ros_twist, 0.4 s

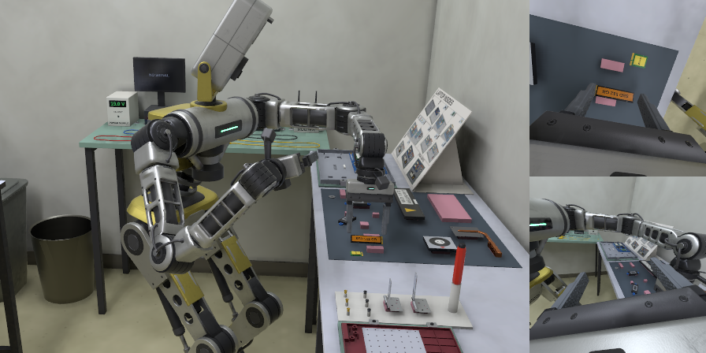R 367 -81 1010, -22 97 -8, 90 23 36, 110. L 532 20 842, 7 -13 -99, -86 -51 0, 75. Base. Camera 1055 -1197 1415, -54 78 -32, 82 57 2

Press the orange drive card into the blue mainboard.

right_twist: {linear: {x: 0.000, y: 0.000, z: 0.000}, angular: {x: 0.00, y: 0.00, z: 0.00}}
right_gripper: {position: 0.110}
left_twist: {linear: {x: 0.001, y: 0.001, z: -0.031}, angular: {x: -0.01, y: -0.02, z: 0.00}}
left_gripper: {position: 0.075}
cmd_vel: {linear: {x: 0.000, y: 0.000}, angular: {z: 0.000}}
